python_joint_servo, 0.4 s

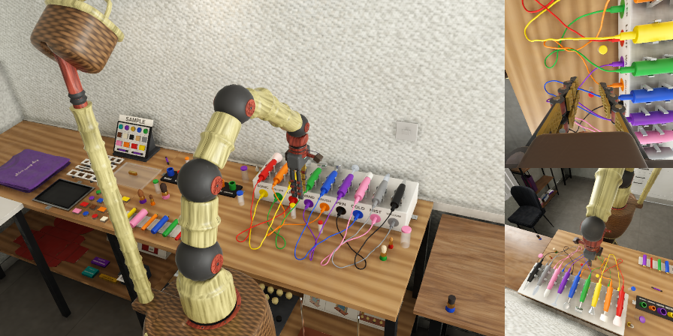R joints 4 17 30 85 1 48 -91, 625 -33 188, 0 1 -100, 100 -6 -1, 37. Torso joints 246. Base. Camera -702 -671 1319, 70 44 -57, 46 -88 -11
arm.servo_j([0.061, 0.289, 0.530, 1.482, 0.011, 0.840, -1.582])
arm.gripper.move(0.037)
torso.move(0.246)
base.move(0.000, 0.000, 0.000)

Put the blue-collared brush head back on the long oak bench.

arm.servo_j([0.256, 0.238, 0.564, 1.554, 0.004, 0.792, -1.772])
arm.gripper.move(0.040)
